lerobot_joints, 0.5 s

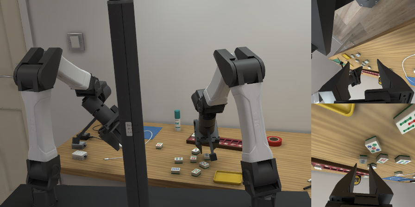R joints 24 21 119 4 100 14, 457 -148 37, 60 7 -80, -12 99 0, 34. L joints 13 6 119 41 51 -24, 329 142 114, 5 -66 -75, 68 57 -46, 75. Camera -769 -184 634, 94 16 -31, 15 -99 -6
{"right_j1.pos": 23.8, "right_j2.pos": 20.6, "right_j3.pos": 119.3, "right_j4.pos": 4.2, "right_j5.pos": 100.4, "right_j6.pos": 13.6, "right_grip.pos": 45, "left_j1.pos": 12.9, "left_j2.pos": 5.7, "left_j3.pos": 118.6, "left_j4.pos": 41.3, "left_j5.pos": 50.7, "left_j6.pos": -24.2, "left_grip.pos": 100}

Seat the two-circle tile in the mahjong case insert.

{"right_j1.pos": 23.3, "right_j2.pos": 23.0, "right_j3.pos": 119.6, "right_j4.pos": 1.8, "right_j5.pos": 100.0, "right_j6.pos": 13.5, "right_grip.pos": 14, "left_j1.pos": 12.9, "left_j2.pos": 5.7, "left_j3.pos": 118.6, "left_j4.pos": 41.3, "left_j5.pos": 50.7, "left_j6.pos": -24.2, "left_grip.pos": 100}
